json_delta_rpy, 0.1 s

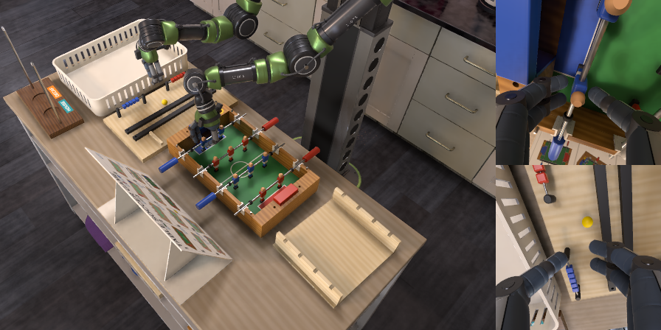R 566 -387 1007, 0 3 -100, 13 99 3, 25, tips 0 -22 145, 12 21 146, -12 21 146. L 598 -67 936, 17 -12 -98, -19 97 -15, 24, tips 0 20 145, 12 -20 147, -12 -21 146. Base. Camera 1173 755 2056, -43 -45 -78, -73 69 1

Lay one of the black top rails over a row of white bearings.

{"right": {"position": {"x": -0.1, "y": 0.7, "z": -0.6}, "thumb": {"thumb_x": 0.0, "thumb_y": -1.3, "thumb_z": 0.5}, "index": {"index_x": 0.0, "index_y": 0.8, "index_z": 1.0}}, "left": {"position": {"x": 0.1, "y": 0.0, "z": 0.5}, "grip": 0.20}}
